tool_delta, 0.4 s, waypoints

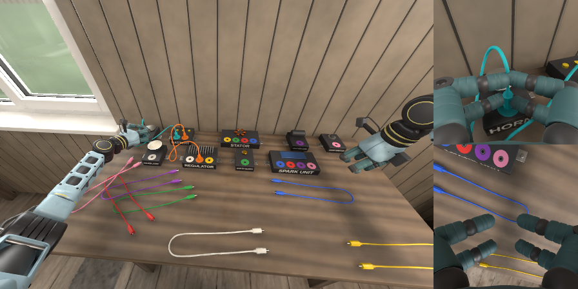R 410 382 317, -5 98 17, 96 1 27, 22, tips 19 -19 109, 19 20 109, -19 19 109, -19 -19 109. L -338 463 621, 33 22 92, 94 4 -34, 0, tips 18 7 106, 19 -4 102, -19 -8 113, -19 13 109. Base. Camera 528, 0 67 74, 100 0 0

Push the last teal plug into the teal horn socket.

R503500501500500500501t500499500i500500500m500500500r500500500 L499500501500500500512t500510503i500487507m500492495r500503499 B500500500
